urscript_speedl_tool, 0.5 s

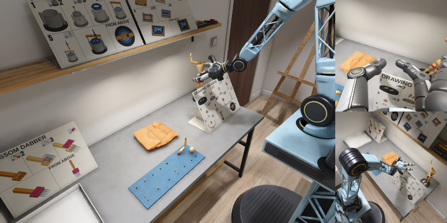R 159 520 1119, -74 49 46, 51 -4 86, 24, tips 0 -25 176, 30 124 157, 0 22 178, -30 125 157. Base. Camera 880, -3 57 82, 100 6 0

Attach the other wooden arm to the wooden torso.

speedl(in_tool([-0.035, -0.155, -0.006, -0.29, 0.00, 0.31]), a=5)
rq_move(215)
set_thumb([0.000, 0.000, 0.000])
set_index([0.000, 0.000, 0.000])
set_middle([0.000, 0.000, 0.000])
set_ring([0.000, 0.000, 0.000])
set_base([0.000, 0.000, 0.000])
